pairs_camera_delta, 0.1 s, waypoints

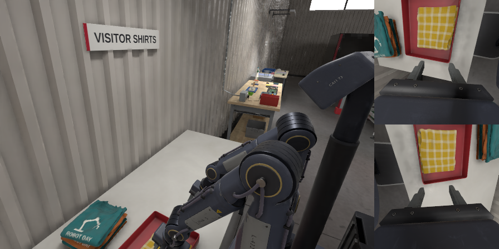R 37 362 860, -35 83 43, -82 -49 30, 63. L -75 441 681, -26 77 58, 81 50 -30, 62. Base. Camera 889, 4 -92 -39

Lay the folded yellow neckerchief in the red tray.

R: position x=-2 y=-12 z=+3 rotation rx=+0.3 ry=+0.0 rz=+0.7 | L: position x=+1 y=-6 z=-10 rotation rx=+0.2 ry=-0.4 rz=+0.4 | base forward=+0 left=+1 turn_left=+0.0
